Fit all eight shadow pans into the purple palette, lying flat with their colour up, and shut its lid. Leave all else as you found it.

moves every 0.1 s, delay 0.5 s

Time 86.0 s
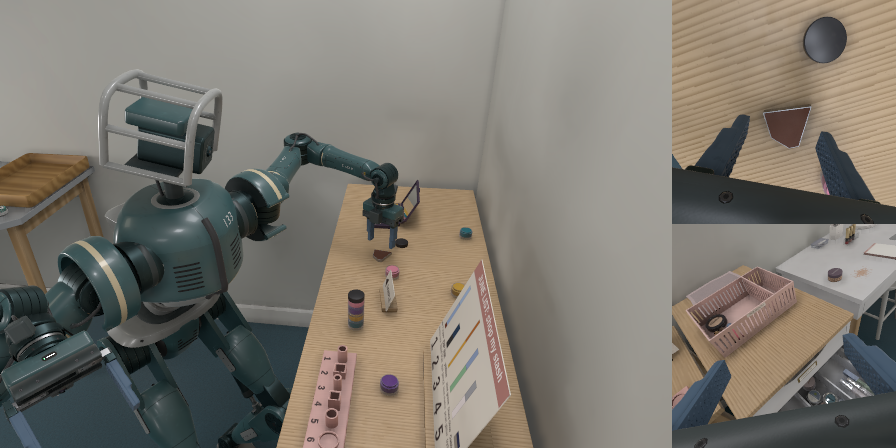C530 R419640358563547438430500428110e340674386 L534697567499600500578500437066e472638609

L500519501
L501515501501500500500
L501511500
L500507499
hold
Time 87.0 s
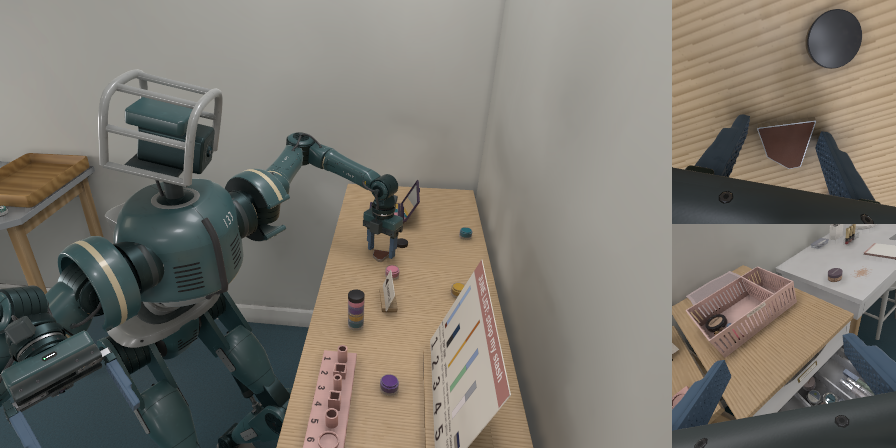C530 R419640358563547438430500428110e340674386 L534705567499600500577501437066e473637609

L500499500
L500496500
L500492500
L500486500
L500482500e498504501
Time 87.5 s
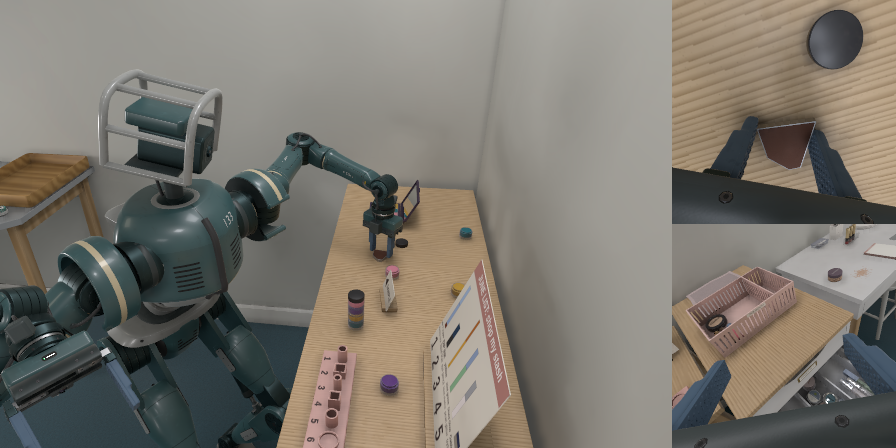C530 R419640358563547438430500428110e340674386 L534705567499600500577501437050e473637609

L500487499e500503500
hold
L500500500
hold
L500499501
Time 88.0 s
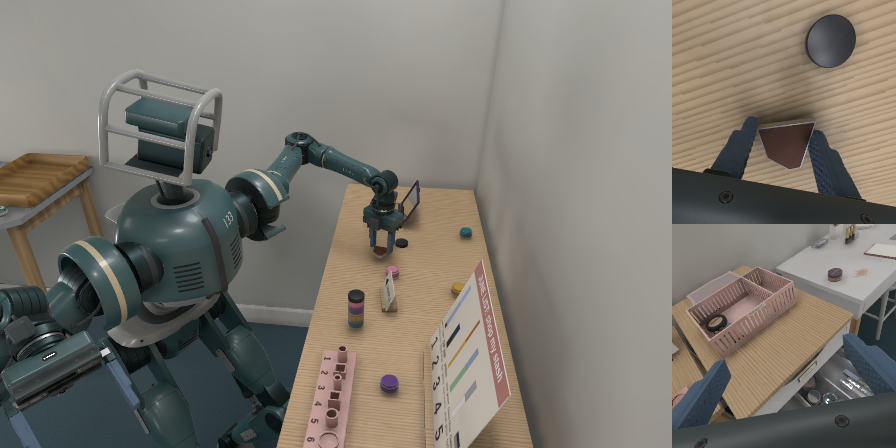C530 R419640358563547438430500428110e340674386 L534701567500600500577501437050e472637609

L501494504500496500500
L502489510500491500500
L503488519500484500500
L503490526500477500500
L504492530500470500500e490500502
L505494531500467500500
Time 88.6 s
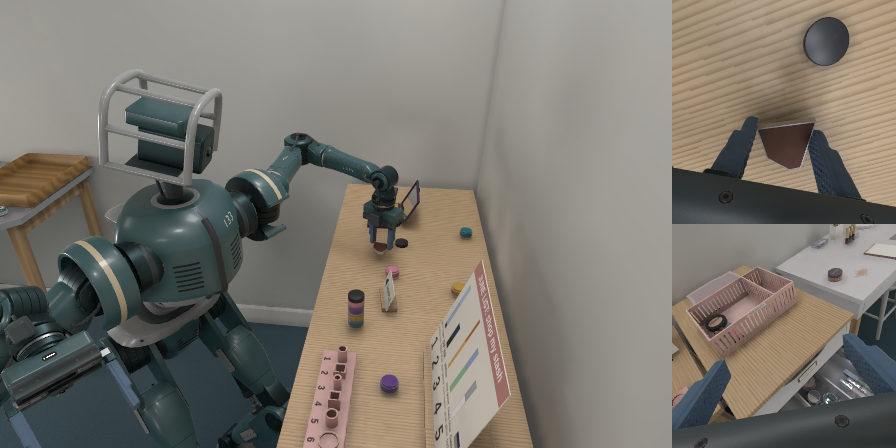C530 R419640358563547438430500428110e340674387 L534698567499600500578501437050e472638609

L505497531500466500500
L505499531500466500500
L504500531500465500500e494500501
L504501531501465500500e495502501
L505502531501466500500
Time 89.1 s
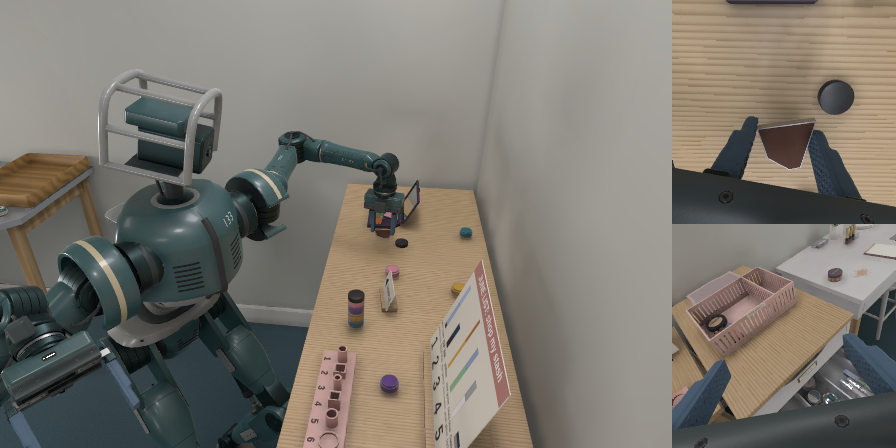C530 R419640358563547438430500428110e340674387 L536693579499600500596501471050e468637610

L505503530500466500500
L505505530500466500500
L505508530501468500500
L504512527501473500500e502504500
L503514522500480500500
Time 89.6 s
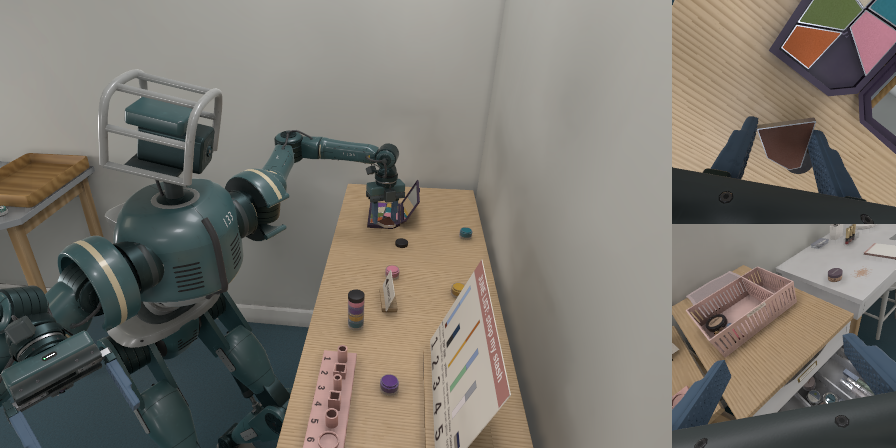C530 R419640359563547439430500428110e340674387 L538693595499600500594501533050e465636610

L502512514500488499500
L501508506
L500504502501498500500
hold
L500500500500500500500
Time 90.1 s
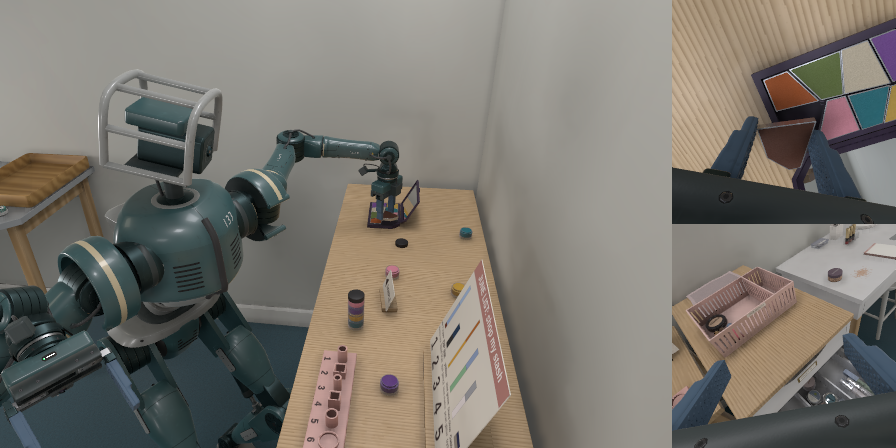C530 R419640358563547439430500428110e340674386 L540697610499600500562501578050e466636610

L500500499
hold
L500501501
L500501502500501500500
L500503502
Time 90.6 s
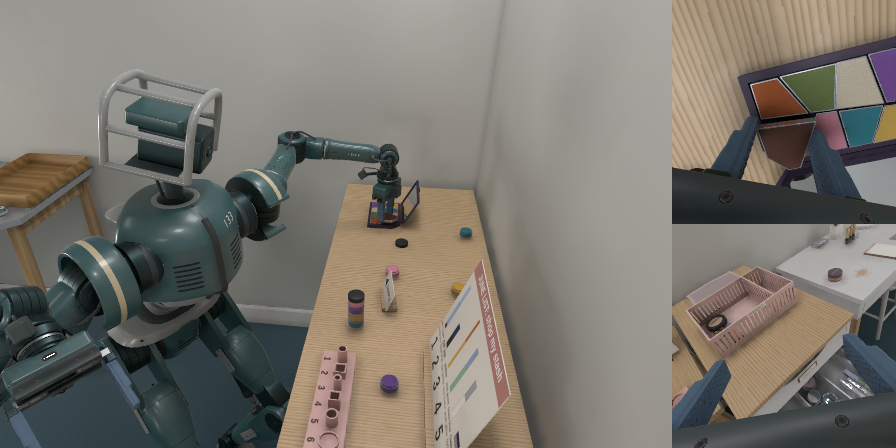C530 R419640358563547438430500428110e340674387 L541700613499600501556500583050e467637610

L500504501
L500504500
L500504500
L500503500
L500502500
hold
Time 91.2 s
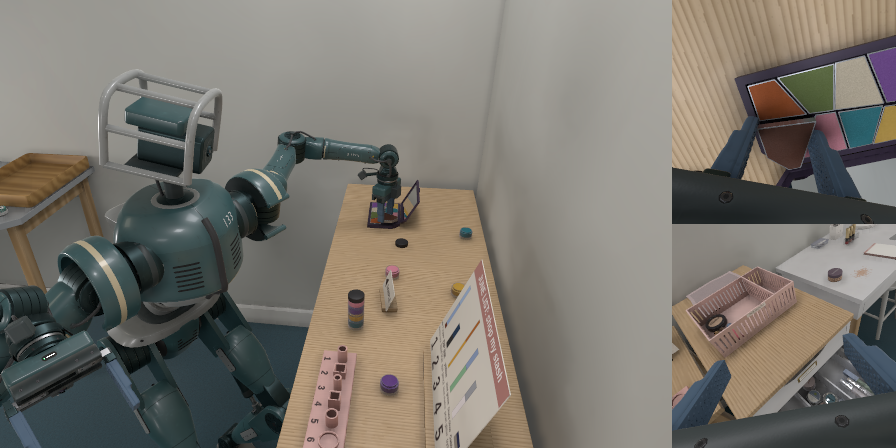C530 R419640358563547438430500428110e340674387 L541701614500600500557500582050e467637610

hold
hold
L500500500500500500510
L500500500500500500506
hold
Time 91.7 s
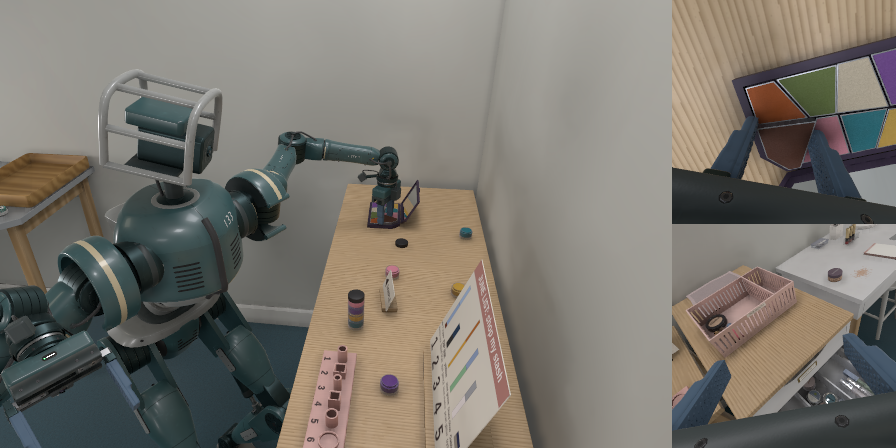C530 R419640358563547438430500428110e340674387 L541703614500600500557500582050e467637610

hold
L500498500
L500495500
L500489500
L500483500
L499484500
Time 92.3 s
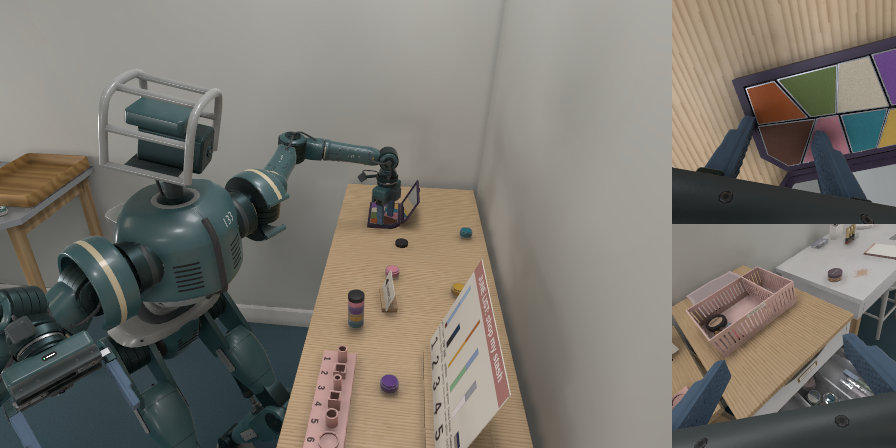C530 R419640358563547438430500428110e340674387 L541703614500600500557500582056e467637610

hold
L500498500
hold
hold
L500493500500499500493
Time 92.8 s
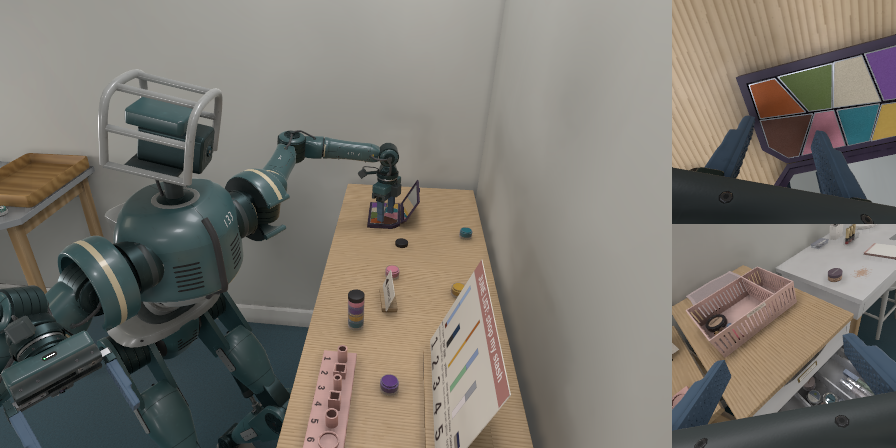C530 R419640358563547438430500428110e340674387 L541699614500600500557500582056e466636610

L501483501500497500485
L504471501499494500500e503498499
L509462502499491499487e508497498
L517457503499490499500e518497496
L525456506500489499492
L536463508500489499500
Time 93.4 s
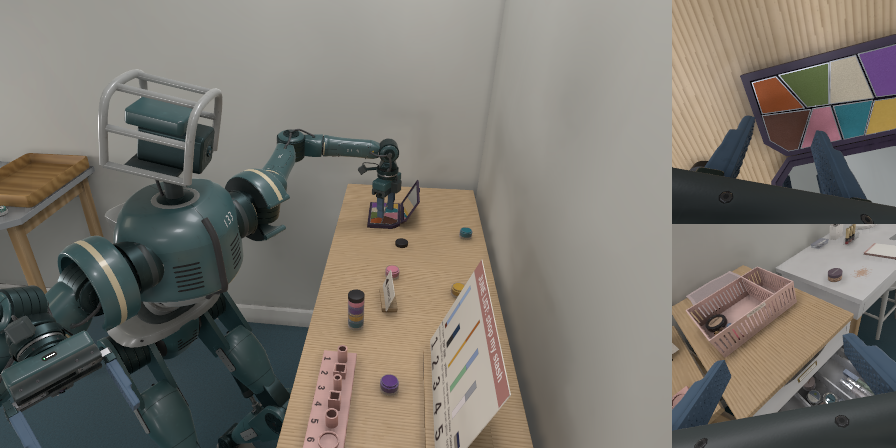C530 R419640358563547438430500428110e340674387 L541695613500600500556500583055e466635610

L543473509500489498493
L543488508500490499500
L539499509500491499500e549516475
L536507509500492498500
L531516507500492498500
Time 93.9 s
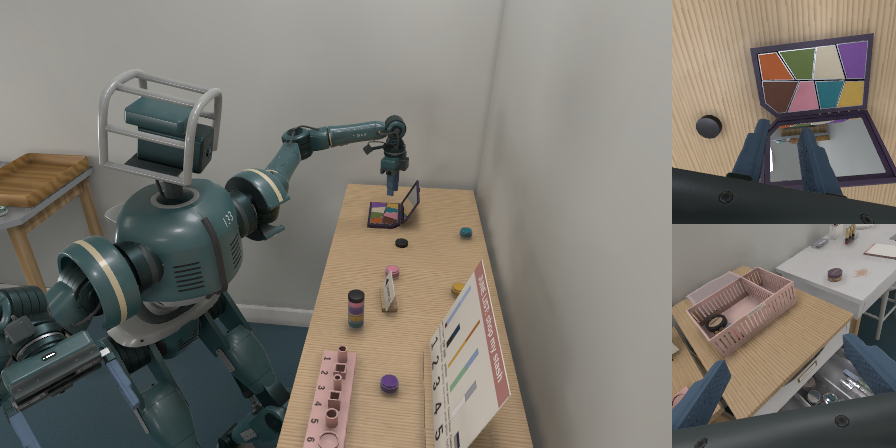C530 R419640358563547438430500428110e340674387 L548676615501600499543500590025e473633608

L527523507500491499500e538517468
L522526505500492499500e530511472
L516527502501493499500e515506484
L508523502502494499500e503504497
L503515502e498502502
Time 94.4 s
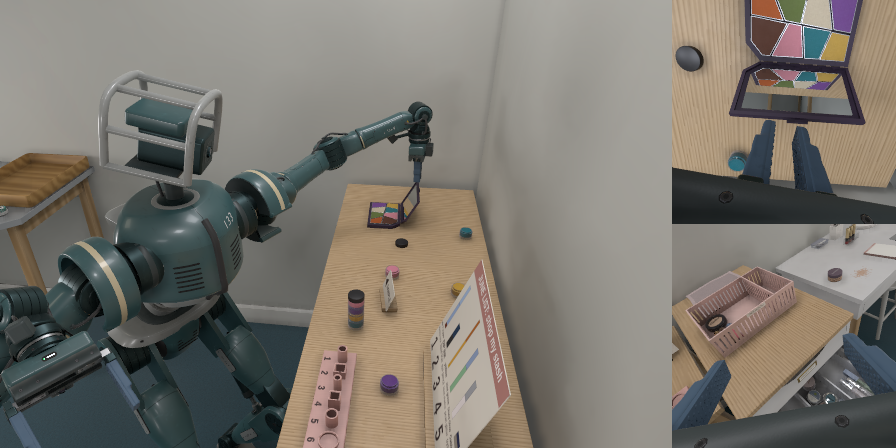C530 R419640358563547438430500428110e339674386 L568670619504600498527501596018e498638596

L501508501
hold
L500500500500500500500
hold
hold
